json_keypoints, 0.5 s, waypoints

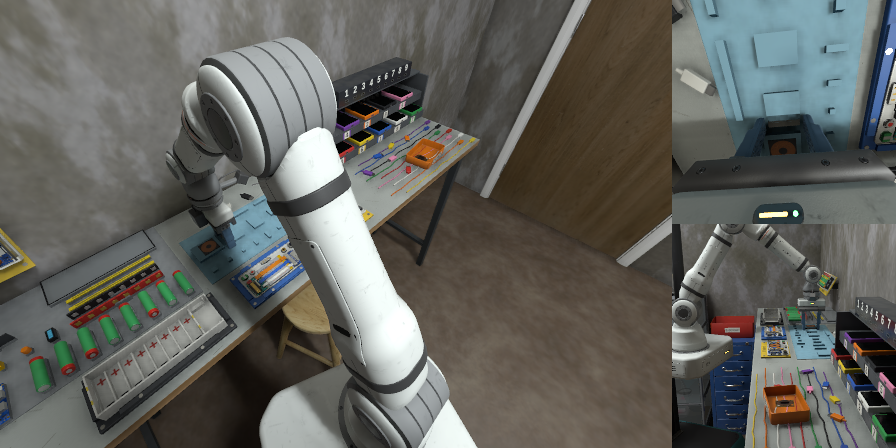R 533 202 13, 0 0 -100, -92 -39 1, 50. Camera -3 120 557, 63 -26 -73, -38 -92 0
{"arm": {"points": [533.3, 202.6, 133.3, 565.0, 215.8, 13.1, 500.6, 188.6, 13.4]}}

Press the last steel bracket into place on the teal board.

{"arm": {"points": [533.1, 202.6, 133.5, 562.2, 214.6, 13.4, 503.5, 189.5, 13.6]}}
